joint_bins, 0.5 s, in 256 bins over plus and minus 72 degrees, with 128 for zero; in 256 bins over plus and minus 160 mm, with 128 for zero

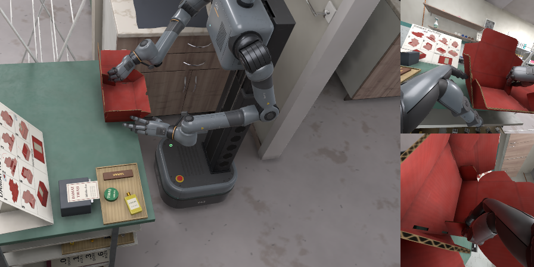R joints 6 36 -51 103 -27 -35 10, 539 -97 61, 67 -30 -69, 49 87 10, 0, tips 16 39 122, 24 50 124, 6 45 63, -14 43 57. L joints -30 13 -5 115 86 -32 -24, 428 152 53, 33 -80 -50, -93 -19 -30, 96, tips 18 8 123, 29 -106 124, 6 -153 101, -18 -107 121. Torso joints 801. Base. Camera 783 1263 1580, -31 -52 -79, -95 25 20

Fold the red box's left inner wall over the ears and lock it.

128 128 128 128 128 128 128 0 128 128 128 128 128 128 128 128 128 128 128 128 124 127 120 134 120 140 136 255 128 128 128 128 127 127 128 128 128 128 128 128 128 128 128 128
